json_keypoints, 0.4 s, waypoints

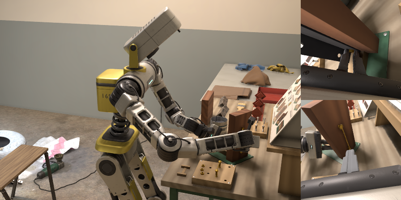R 547 -90 964, 5 88 -47, 100 -5 0, 0. L 485 40 874, 88 9 -46, -38 -45 -81, 12. Base. Camera 477 -1584 1667, -21 92 -33, 97 22 0
{"right": {"points": [541.6, -195.6, 1020.5, 537.4, -89.5, 963.6, 557.4, -90.6, 963.7]}, "left": {"points": [379.2, 29.7, 929.6, 479.0, 33.1, 861.1, 491.1, 47.4, 887.0]}, "base": [0.0, 0.0, 0.000]}

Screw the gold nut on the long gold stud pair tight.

{"right": {"points": [541.9, -195.2, 1020.1, 537.7, -89.2, 963.2, 557.7, -90.2, 963.2]}, "left": {"points": [369.9, 19.2, 901.6, 480.1, 34.6, 852.0, 488.7, 44.3, 891.9]}, "base": [0.0, 0.1, 0.000]}
